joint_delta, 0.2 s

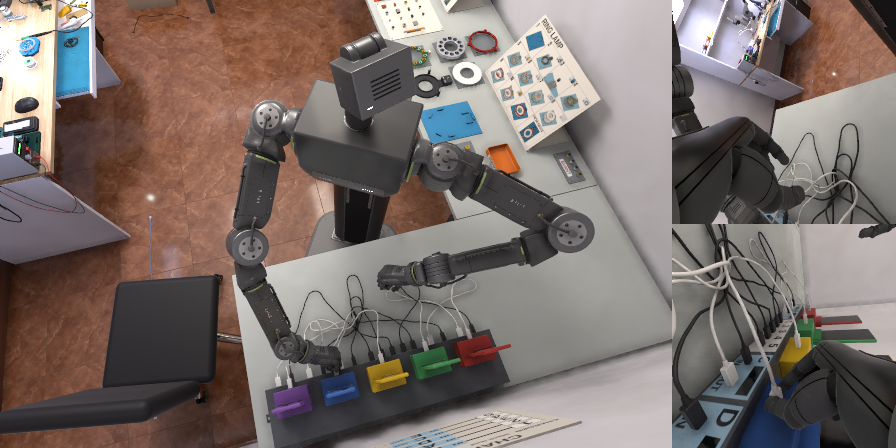R joints 70 2 -123 43 3 36 20, 557 96 889, 47 44 -76, -60 80 9, 0, tips 17 31 104, 14 49 106, 6 38 52, -8 36 47, -19 35 43. L joints 79 83 -115 142 71 -30 -48, 300 176 1009, 34 -5 -94, 15 99 0, 16, tips 12 -20 105, 13 -59 105, 5 -37 62, -8 -34 55, -18 -32 50. Torso joints 858. Base. Camera 585 119 2103, -36 -12 -93, -30 95 -1

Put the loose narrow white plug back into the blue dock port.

R504512504527500481494499t500531482i507466479m500500500r500499500l500500500 L500500500499502500498501t500501499i500500500m500500500r500500500l501500499 B500500500
